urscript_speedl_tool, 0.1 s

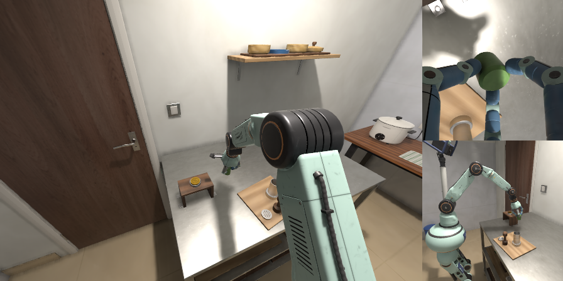R 90 577 599, -5 94 34, 52 -26 81, 33, tips 0 -24 146, 22 13 146, -21 12 146. Base. Camera 733, 0 55 83, 100 0 0

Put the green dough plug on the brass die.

speedl(in_tool([0.211, -0.127, -0.048, 0.11, 0.08, -0.43]), a=5)
rq_move(222)
set_thumb([0.000, 0.000, 0.000])
set_index([0.000, 0.000, 0.000])
set_middle([0.000, 0.000, 0.000])
set_base([0.000, 0.000, 0.00])
